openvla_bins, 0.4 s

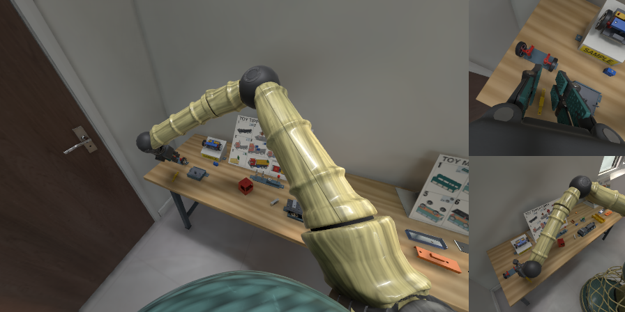R -336 6 858, 6 27 96, 97 20 -11, 28. Base. Head -16 40. Camera 675, 0 -77 -64

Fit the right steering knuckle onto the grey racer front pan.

125 139 139 123 157 149 64 128 128 128 128 128
